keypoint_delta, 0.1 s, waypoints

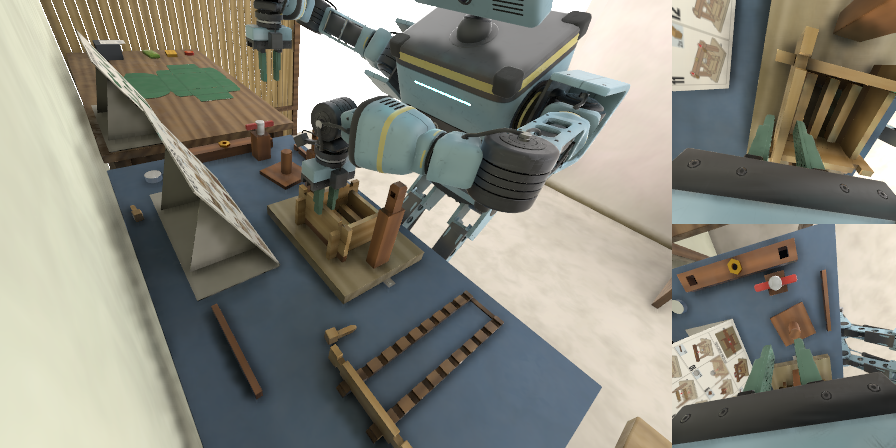R -159 269 938, 0 100 -1, 81 1 59, 28. L 22 432 567, -1 100 1, 80 0 61, 26. Base. Camera 567, 7 65 76, 99 -11 0

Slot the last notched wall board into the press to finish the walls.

R500500500 L515461434501499499501500499 B501500500
